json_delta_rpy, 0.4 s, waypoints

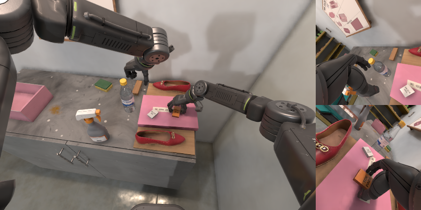R 581 -86 853, 0 0 -100, 23 97 0, 53, tips 12 6 104, 20 72 106, 5 72 105, -8 34 56, -18 33 50. L 559 86 1088, -1 0 -100, -62 -79 0, 53, tips 13 -6 104, 20 -72 106, 5 -72 105, -8 -34 55, -18 -33 50. Base. Head 2 51. Camera 131 1 1466, 62 2 -78, 3 -100 0

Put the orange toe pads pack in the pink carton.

{"right": {"position": {"x": -0.2, "y": -0.1, "z": -0.8}, "rotation": {"roll": -0.1, "pitch": 0.2, "yaw": 0.8}, "grip": 0.54, "thumb": {"thumb_x": 0.0, "thumb_y": 5.0, "thumb_z": 0.0}, "index": {"index_x": 0.0, "index_y": -4.0, "index_z": 0.0}, "middle": {"middle_x": 0.0, "middle_y": -5.0, "middle_z": 1.0}, "little": {"little_x": 0.5, "little_y": 0.1, "little_z": -0.4}}, "left": {"position": {"x": -0.1, "y": -0.4, "z": 0.1}, "rotation": {"roll": 0.1, "pitch": 0.0, "yaw": -0.2}, "grip": 0.65, "thumb": {"thumb_x": 0.3, "thumb_y": 0.5, "thumb_z": 0.0}, "index": {"index_x": 0.0, "index_y": -0.2, "index_z": 0.0}, "middle": {"middle_x": 0.0, "middle_y": -0.2, "middle_z": 0.0}, "ring": {"ring_x": 0.0, "ring_y": 0.0, "ring_z": 0.1}, "little": {"little_x": 0.0, "little_y": -0.1, "little_z": 0.6}}, "base": {"forward": 0.0, "left": 0.1, "turn_left": 0.0}, "head": {"pan": 0.0, "tilt": -0.1}}
